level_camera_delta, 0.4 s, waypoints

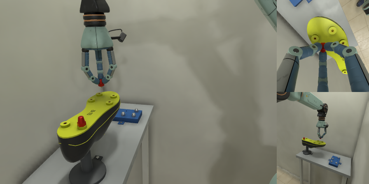R -117 148 529, 0 100 1, 20 1 -98, 8, tips 0 -11 146, 10 6 146, -11 7 146. Base. Camera 368, -1 34 94, 100 3 0

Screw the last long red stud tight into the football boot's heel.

R471489407499435500492t500507496i492495496m509495495 B500500500
